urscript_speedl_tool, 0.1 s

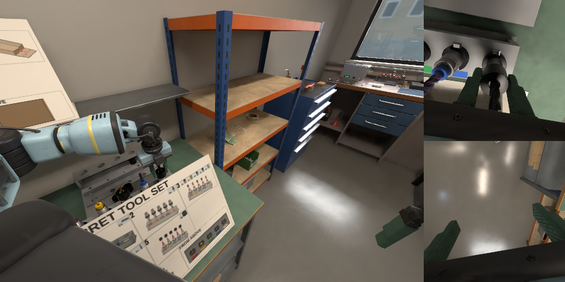R 360 301 85, -1 100 0, -87 -1 50, 110. L -208 457 419, 0 100 0, 78 0 63, 37. Base. Camera 604, 0 58 81, 100 0 0

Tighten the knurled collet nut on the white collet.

speedl(in_tool([0.000, 0.000, 0.000, 0.00, 0.00, 0.00]), a=5) # right
rq_move(0) # right
speedl(in_tool([0.000, 0.000, 0.000, 0.00, 0.00, 2.16]), a=5) # left
rq_move(254) # left
set_base([0.000, 0.000, 0.00])
